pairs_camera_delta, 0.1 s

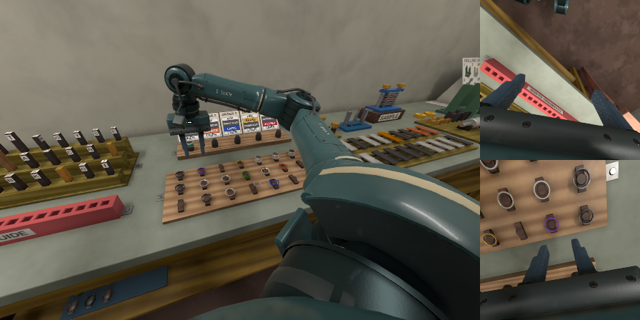R -145 -29 512, -1 81 58, -96 16 -24, 38. L -426 83 102, 0 82 57, -67 42 -60, 110. Base. Head -48 35. Camera 334, 0 -82 -57

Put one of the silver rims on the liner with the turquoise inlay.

R: position x=+21 y=+35 z=-34 rotation rx=-0.6 ry=+0.2 rz=-0.1 | L: position x=+0 y=+0 z=+0 rotation rx=+0.0 ry=-0.1 rz=+0.0 | base forward=+0 left=+0 turn_left=+0.0
